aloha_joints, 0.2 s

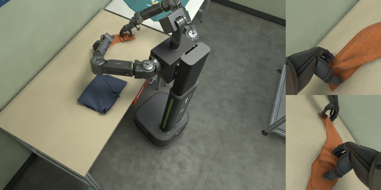R joints 104 30 -121 94 96 -28 8, 565 -45 840, 1 2 -100, 60 80 2, 64, tips 13 0 105, 18 78 105, 3 76 105, -11 74 103, -23 77 91. L joints 90 47 -101 102 50 -70 82, 588 211 841, 1 0 -100, -96 -28 -1, 60, tips 13 -2 104, 17 -75 105, 3 -74 105, -11 -74 103, -23 -73 92. Torso joints 617. Base. Camera -481 847 2158, 35 -39 -86, -69 -72 5
[1.576, 0.820, -1.763, 1.788, 0.865, -1.228, 1.431, 0.74, 0.013, -0.002, 0.104, 0.017, -0.075, 0.105, 0.003, -0.074, 0.105, -0.011, -0.074, 0.103, -0.023, -0.073, 0.092, 1.817, 0.530, -2.116, 1.632, 1.676, -0.486, 0.147, 0.80, 0.013, 0.000, 0.105, 0.018, 0.078, 0.105, 0.003, 0.076, 0.105, -0.011, 0.074, 0.103, -0.023, 0.077, 0.091, 0.617, 0.000, 0.000, 0.000]

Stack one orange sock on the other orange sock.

[1.576, 0.819, -1.763, 1.788, 0.865, -1.228, 1.431, 0.76, 0.013, -0.003, 0.104, 0.018, -0.076, 0.105, 0.003, -0.075, 0.105, -0.011, -0.076, 0.103, -0.023, -0.076, 0.091, 1.821, 0.539, -2.119, 1.644, 1.671, -0.485, 0.151, 0.83, 0.013, 0.000, 0.104, 0.018, 0.078, 0.106, 0.004, 0.078, 0.105, -0.011, 0.079, 0.102, -0.023, 0.079, 0.090, 0.617, 0.000, 0.000, 0.000]
